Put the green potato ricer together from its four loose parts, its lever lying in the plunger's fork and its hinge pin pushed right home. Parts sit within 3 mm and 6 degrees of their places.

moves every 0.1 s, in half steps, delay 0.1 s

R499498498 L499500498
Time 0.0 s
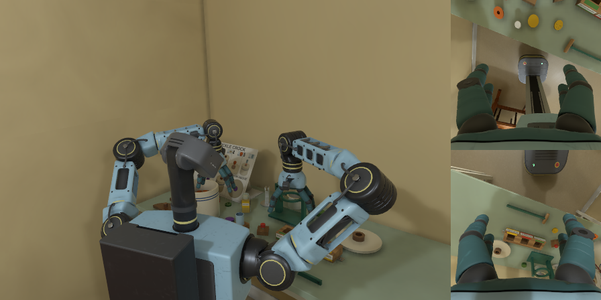C517 R546627485500600500409500541112t519434631i519566631m481566631r481434631e572580414 L485626540500600500591500459112t519566631i519434631m481434631r481566631e412585519

R497496499 L499496498
R497486499e499486503 L499486498e503488501
R496472497e501472502 L496472497e500474500
R498458496e501458502 L496456497e500458500
R498446496e498450501 L496444497e502450499
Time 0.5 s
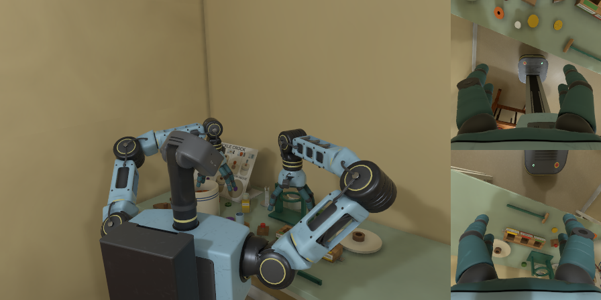C517 R546624485500600500409500541112t519434631i519566631m481566631r481434631e572576414 L485623540500600500591500459112t519566631i519434631m481434631r481566631e412581519

R499436498e496446502 L499436498e504448500
R499438498e497446504 L499440498e504448500
R499444498e499446503 L499446498e503450501
R499448498e499448503 L497448499e501448502
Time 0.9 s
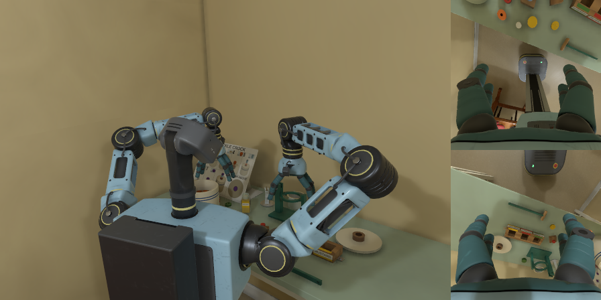C517 R546614485500600500409500541112t519434631i519566631m481566631r481434631e572569414 L485614540500600500591500459112t519566631i519434631m481434631r481566631e413574519

R497448499e499448503 L497448499e501448502
R497448499e499448503 L497448499e503448501
R497448499e499448503 L498448496e503450501
R499450498e499450503 L498448496e503450501
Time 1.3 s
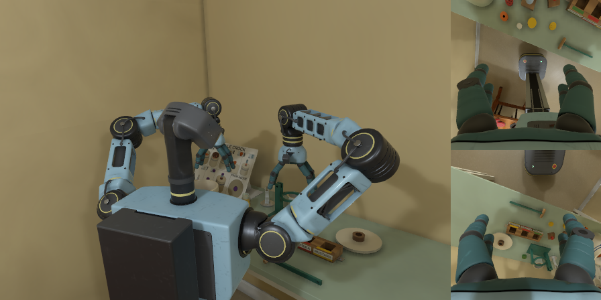C517 R546605485500600500409500541112t519434631i519566631m481566631r481434631e572560414 L485605540500600500591500459112t519566631i519434631m481434631r481566631e413565519

R498450496e501450502 L499450498e501452502
R498450496e501450502 L497450499e501450502
R498448496e501448502 L497450499e501450502
R497446499e499446503 L496448497e500448500
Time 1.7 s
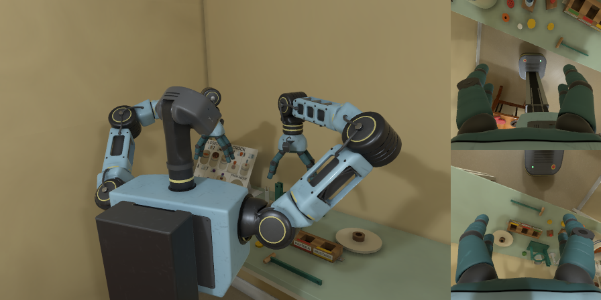C517 R546595485500600500409500541112t519434631i519566631m481566631r481434631e572549414 L485595540500600500591500459112t519566631i519434631m481434631r481566631e413554519

R497450499e499448503 L498450496e501450502
R497460499e504452503 L499460498e499452503
R499476498e504468503 L499476498e499468503
hold
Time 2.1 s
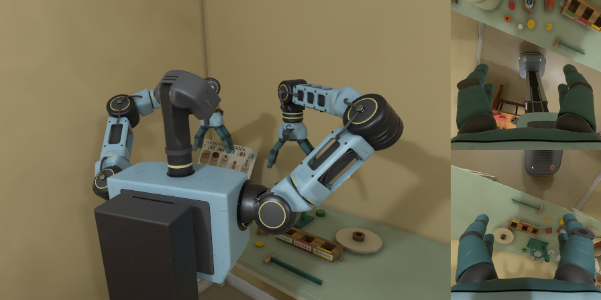C517 R546587485500600500409500541112t519434631i519566631m481566631r481434631e572540414 L485587540500600500591500459112t519566631i519434631m481434631r481566631e412546519

hold
hold
hold
B503502500
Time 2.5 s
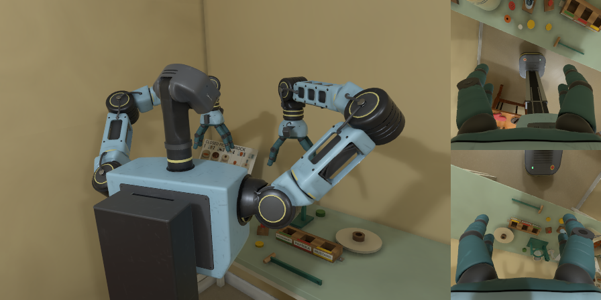C517 R546587485500600500409500541112t519434631i519566631m481566631r481434631e572540414 L485586540500600500591500459112t519566631i519434631m481434631r481566631e412545519

R496498497 B510506500
B517510500
B524515500
B530519499
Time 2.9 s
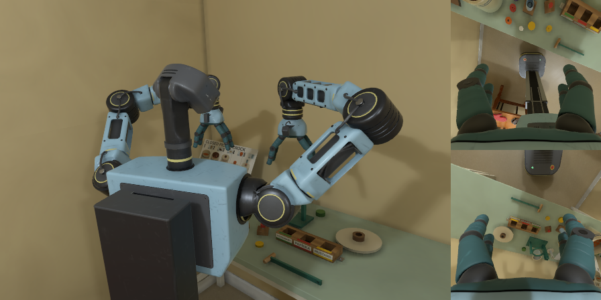C517 R546587490500600500409500541112t519434631i519566631m481566631r481434631e571540422 L484586545500600500591500459112t519566631i519434631m481434631r481566631e412545527

B536522499
B540525499
B545528500
B549530500
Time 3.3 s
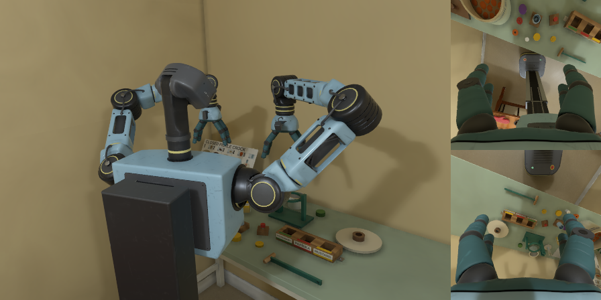C517 R543587510500600500409500541112t519434631i519566631m481566631r481434631e569540441 L482586565500600500591500459112t519566631i519434631m481434631r481566631e409545547

L496498500 B552532499
B554533499
B556534499
B556535499
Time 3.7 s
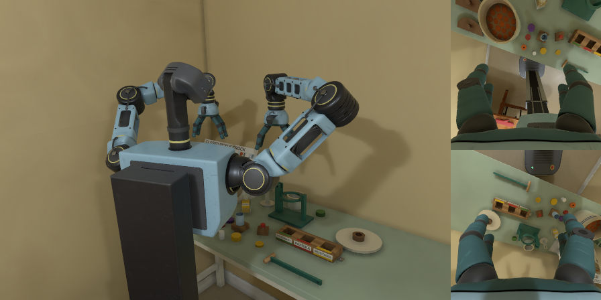C517 R541587533500600500409500542112t519434631i519566631m481566631r481434631e566540461 L479586588500600500591500459112t519566631i519434631m481434631r481566631e407545567

B556535499
B555533500
B553532500
B549531499
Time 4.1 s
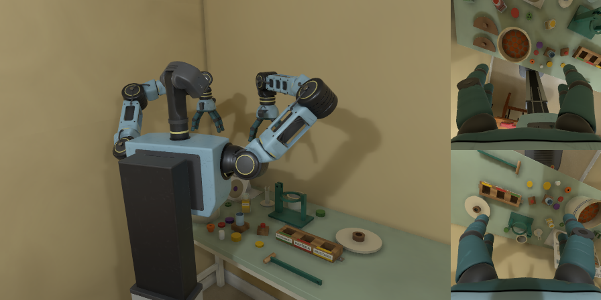C517 R536587565500600500409500542112t519434631i519566631m481566631r481434631e562540496 L475586620500600500591500459112t519566631i519434631m481434631r481566631e403545602

B546528499
B542525499
B536522500
B530519500
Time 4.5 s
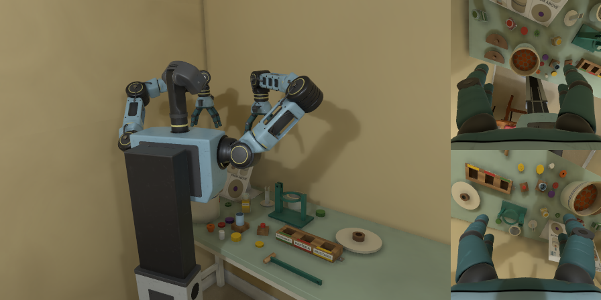C517 R534587585500600500409500542112t519434631i519566631m481566631r481434631e560540512 L473586640500600500591500458112t519566631i519434631m481434631r481566631e401545619

B525515500
B518511499
B511507499
hold
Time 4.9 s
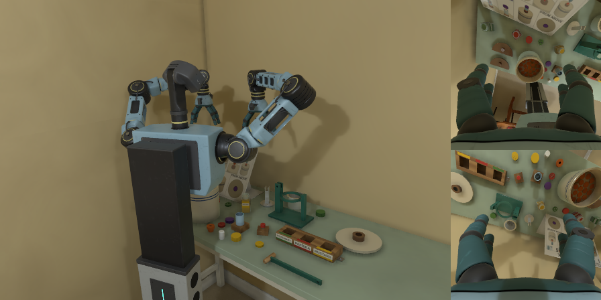C517 R532587598500600500409500542112t519434631i519566631m481566631r481434631e558540526 L471586654500600500591500458112t519566631i519434631m481434631r481566631e399545633

hold
hold
R503498496
R513498503503504501500
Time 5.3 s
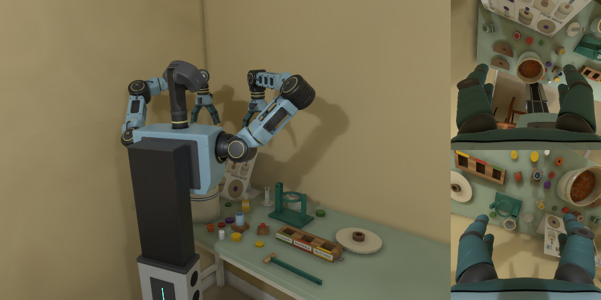C517 R533587598500600500409500542112t519434631i519566631m481566631r481434631e558540526 L472586653500600500591500458112t519566631i519434631m481434631r481566631e399545633

R531494507505510502500
R556488505512518505500e511516469
R586484496517524507500e515524454
R613484489522530509500e520536442
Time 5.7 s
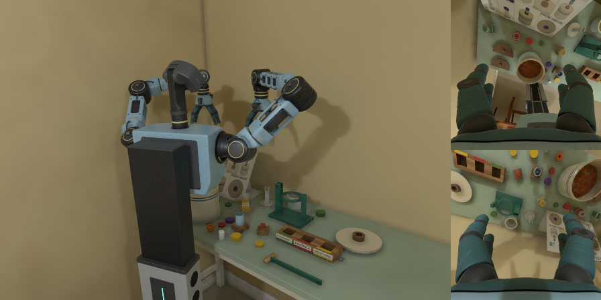C517 R538586599498600503412497547112t519434631i519566631m481566631r481434631e559542524 L472586655500600500591500458112t519566631i519434631m481434631r481566631e399545633

R637490481524536512500e525550435
R655504474525540514500e529564433
R667526466525542518500e531580434
R667554461524540521500e534598440
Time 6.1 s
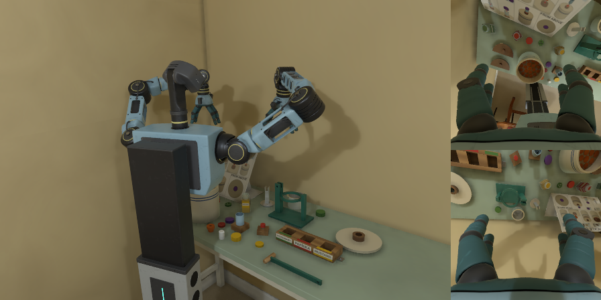C517 R564585596492598521426480564112t519434631i519566631m481566631r481434631e565554510 L472586654500600500591500458112t519566631i519434631m481434631r481566631e399545633

R658586461521538523500e535612455
R637620470516530526500
R609652489511522526500e535630498
R573676514504512525500e533628526
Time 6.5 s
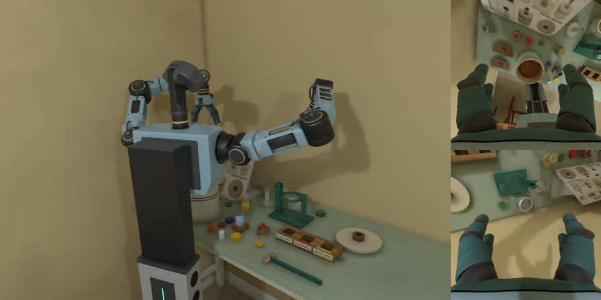C517 R588597591484592534443463573112t519434631i519566631m481566631r481434631e570569504 L472586654500600500591500458112t519566631i519434631m481434631r481566631e399545633

R534690543497500520500e529622552 Le504502503
R499692568491490514500e527612578
R468678591488478506500e519600603
R445658603485468497500e512574615
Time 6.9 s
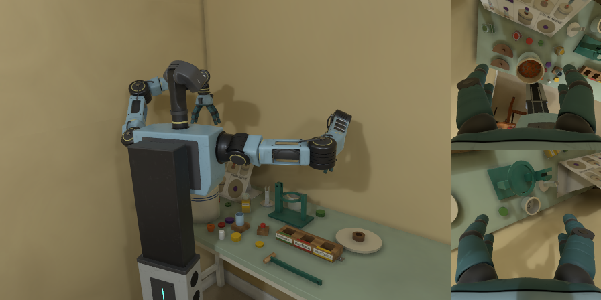C517 R597633598470589535451454574112t519434631i519566631m481566631r481434631e576595515 L472586654500600500591500458112t519566631i519434631m481434631r481566631e399546634

R432634605482462487500e504554626
R431608601482458478500e498528627
R439582595483458471500e491508622
R451558584484458465500e486494617
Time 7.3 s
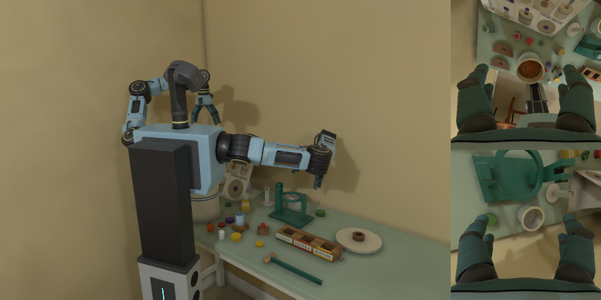C517 R587656616469594518432465565112t519434631i519566631m481566631r481434631e576602537 L472586654500600500591500458112t519566631i519434631m481434631r481566631e399545634

R465538572485462463500e482484604
R479520560487466462500e480478587
R492508549491470464500e480476575
R497498538493476470500e483478558
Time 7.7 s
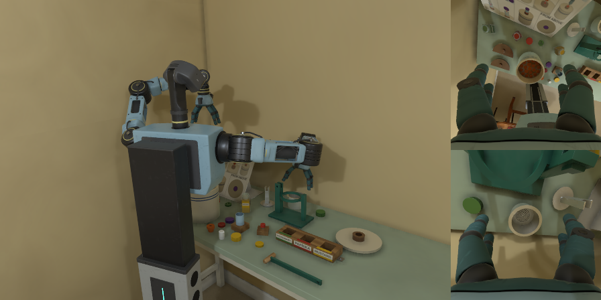C517 R582663627485599505416484552112t519434631i519566631m481566631r481434631e574600550 L472586654500600500591500458112t519566631i519434631m481434631r481566631e399545634

R499496525495484478500e486484539
R500494513e491488527
R500496504499496494500
hold
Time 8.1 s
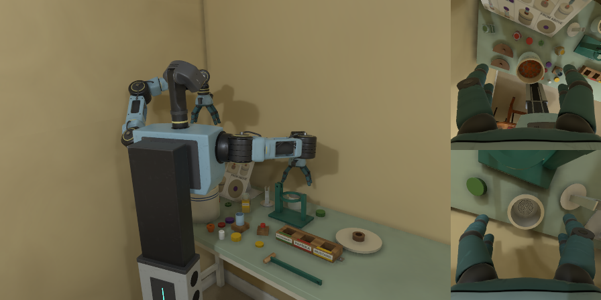C517 R583663633499600500409499542112t519434631i519566631m481566631r481434631e572596557 L472586654500600500591500458112t519566631i519434631m481434631r481566631e399545633

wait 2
R497498499
hold
R496498500
hold
R495496498
